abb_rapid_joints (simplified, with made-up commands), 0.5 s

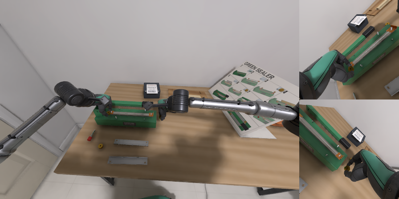R joints 84 58 -88 128 42 -76 76, 467 -143 85, 0 0 -100, 100 -1 0, 6, tips 15 32 124, 16 61 126, 7 44 64, -10 41 57, -21 41 52. L joints 48 42 -41 115 44 -79 27, 521 126 103, -1 -1 -100, -93 37 0, 5, tips 15 -32 124, 16 -62 125, 6 -44 64, -10 -41 57, -22 -41 52. Torso joints 231. Base. Head -10 33. Camera 149 -16 490, 74 -15 -66, -17 -98 2
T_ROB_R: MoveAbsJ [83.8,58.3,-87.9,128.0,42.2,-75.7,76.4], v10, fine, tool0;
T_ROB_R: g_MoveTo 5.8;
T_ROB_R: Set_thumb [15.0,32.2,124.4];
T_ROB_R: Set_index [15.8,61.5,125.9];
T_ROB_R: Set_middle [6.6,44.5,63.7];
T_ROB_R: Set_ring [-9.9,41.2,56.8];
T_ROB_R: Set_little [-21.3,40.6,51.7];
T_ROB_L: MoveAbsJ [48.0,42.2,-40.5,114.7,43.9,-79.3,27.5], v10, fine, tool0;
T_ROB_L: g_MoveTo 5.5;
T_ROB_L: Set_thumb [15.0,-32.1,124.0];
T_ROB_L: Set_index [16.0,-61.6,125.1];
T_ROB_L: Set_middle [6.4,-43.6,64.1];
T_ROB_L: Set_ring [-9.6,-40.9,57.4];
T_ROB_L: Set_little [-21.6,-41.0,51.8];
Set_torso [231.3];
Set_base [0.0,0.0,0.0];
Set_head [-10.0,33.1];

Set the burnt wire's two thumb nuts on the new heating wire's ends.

T_ROB_R: MoveAbsJ [86.8,42.6,-87.1,117.7,43.4,-88.2,88.3], v150, fine, tool0;
T_ROB_R: g_MoveTo 0.0;
T_ROB_R: Set_thumb [16.1,44.6,120.5];
T_ROB_R: Set_index [17.4,49.2,121.9];
T_ROB_R: Set_middle [6.6,44.4,63.6];
T_ROB_R: Set_ring [-10.3,42.5,56.0];
T_ROB_R: Set_little [-21.1,41.0,51.3];
T_ROB_L: MoveAbsJ [51.3,36.6,-42.8,109.4,36.6,-82.6,34.6], v60, fine, tool0;
T_ROB_L: g_MoveTo 0.0;
T_ROB_L: Set_thumb [16.3,-42.2,120.7];
T_ROB_L: Set_index [17.4,-51.0,121.8];
T_ROB_L: Set_middle [6.4,-45.3,62.3];
T_ROB_L: Set_ring [-10.1,-42.6,55.6];
T_ROB_L: Set_little [-21.4,-41.2,51.2];
Set_base [-0.1,0.0,0.0];
